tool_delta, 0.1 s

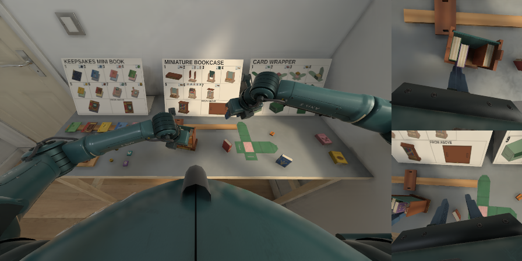R 155 375 402, -13 89 44, 96 0 27, 40. L -73 470 329, 8 93 36, 98 0 -22, 0. Base. Head 0 50. Camera 540, 0 76 65, 100 0 0

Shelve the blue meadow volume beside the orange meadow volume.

R500500500500500500500 L507500503500500500501
